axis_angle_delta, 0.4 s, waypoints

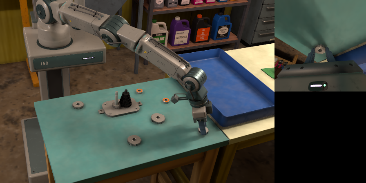R 694 462 819, 15 27 -95, -87 50 0, 35. Base. Camera 1511 -169 1676, -75 31 -58, 34 94 7

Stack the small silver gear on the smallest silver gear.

position: 0.0 0.1 1.1; rotation: -0.30 0.94 -0.13 0.1; gripper: 2.5
base: 0.0 0.0 0.0
